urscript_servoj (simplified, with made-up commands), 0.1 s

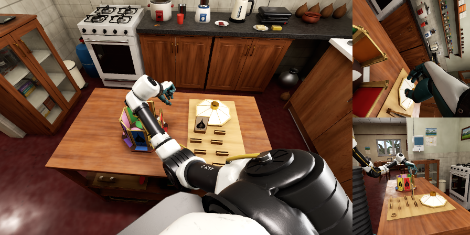R joints 30 -2 79 -45 -86 23, 534 -345 1000, -22 -39 -89, 79 -61 7, 23, tips 15 27 124, 24 66 125, 6 66 125, -10 40 66, -21 39 59. Torso joints 444. Base. Head -35 50. Camera 55 -48 1542, 52 -37 -77, -58 -82 0
servoj([0.5249, -0.0309, 1.3797, -0.7800, -1.5093, 0.4082])
rq_move(193)
set_thumb([0.015, 0.027, 0.124])
set_index([0.024, 0.066, 0.125])
set_middle([0.006, 0.066, 0.125])
set_ring([-0.010, 0.040, 0.066])
set_little([-0.021, 0.039, 0.059])
set_torso([0.444])
set_base([0.000, 0.000, 0.0000])
set_head([-0.6151, 0.8736])

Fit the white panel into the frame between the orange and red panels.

servoj([0.4340, 0.0203, 1.4879, -0.8053, -1.5497, 0.3440])
set_thumb([0.015, 0.028, 0.124])
set_base([0.000, 0.000, 0.0001])
